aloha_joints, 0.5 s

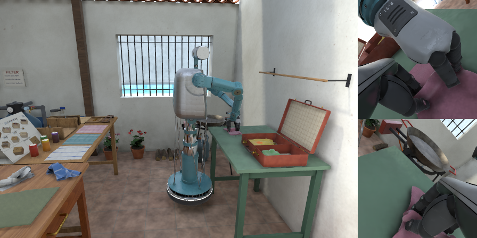R joints 85 3 -147 80 38 7 45, 372 7 22, 0 0 -100, -1 100 0, 6, tips 14 28 124, 21 47 125, 2 49 126. L joints 65 13 -104 58 114 -34 -65, 451 6 21, 0 0 -100, -1 100 0, 6, tips 15 -31 125, 20 -52 126, 5 -51 126. Torso joints 400. Base. Camera -248 -1891 682, 7 96 -27, 100 -7 0
[1.126, 0.223, -1.815, 1.004, 1.987, -0.590, -1.136, 0.06, 0.015, -0.031, 0.125, 0.020, -0.052, 0.126, 0.005, -0.051, 0.126, 1.490, 0.045, -2.570, 1.389, 0.662, 0.130, 0.790, 0.06, 0.014, 0.028, 0.124, 0.021, 0.047, 0.125, 0.002, 0.049, 0.126, 0.400, 0.000, 0.000, 0.000]

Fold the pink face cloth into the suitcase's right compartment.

[1.124, 0.224, -1.814, 1.000, 1.986, -0.591, -1.140, 0.00, 0.019, -0.063, 0.113, 0.020, -0.032, 0.117, 0.005, -0.040, 0.120, 1.483, 0.047, -2.572, 1.385, 0.661, 0.129, 0.789, 0.00, 0.018, 0.059, 0.113, 0.019, 0.030, 0.116, 0.005, 0.038, 0.120, 0.399, 0.000, 0.000, 0.000]
